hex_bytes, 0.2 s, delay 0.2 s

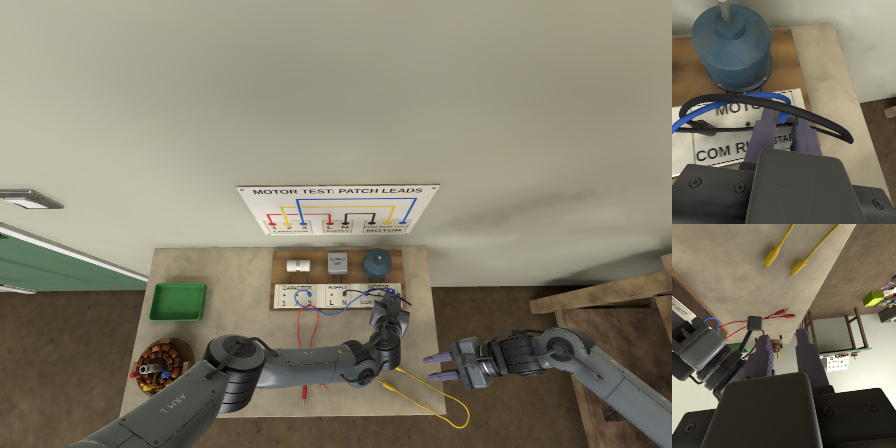R 231 819 -50, -70 70 -16, 22 0 -97, 26. L 163 919 131, 24 70 67, 94 0 -33, 21. Base. Head 0 69. Camera 1807, 0 93 36, 100 0 0

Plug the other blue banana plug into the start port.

800800800800800800B8480F80A70B8087D57B7C7A800800800800800
